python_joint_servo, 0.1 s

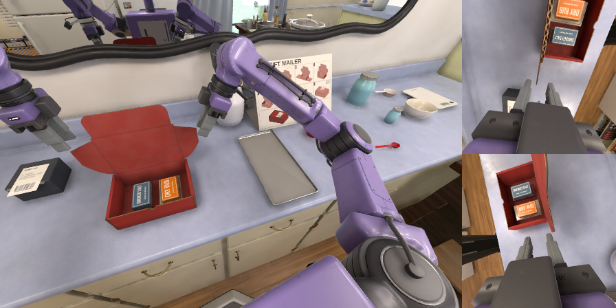R joints 85 43 121 91 -39 -115 10, 540 -132 224, 8 48 -88, 98 -19 -2, 30. L joints 132 21 44 57 -5 -108 -44, 615 218 242, 1 -7 -100, -99 16 -2, 32. Torso joints 752. Base. Camera 123 -34 554, 63 -29 -72, -42 -91 0
right.servo_j([1.488, 0.750, 2.120, 1.593, -0.686, -2.004, 0.183])
right.gripper.move(0.030)
left.servo_j([2.297, 0.363, 0.763, 0.994, -0.087, -1.892, -0.775])
left.gripper.move(0.032)
torso.move(0.752)
base.move(0.000, 0.000, 0.000)

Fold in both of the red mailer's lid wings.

right.servo_j([1.501, 0.697, 2.145, 1.454, -0.657, -2.071, 0.077])
left.servo_j([2.299, 0.363, 0.763, 0.993, -0.085, -1.896, -0.773])
torso.move(0.751)
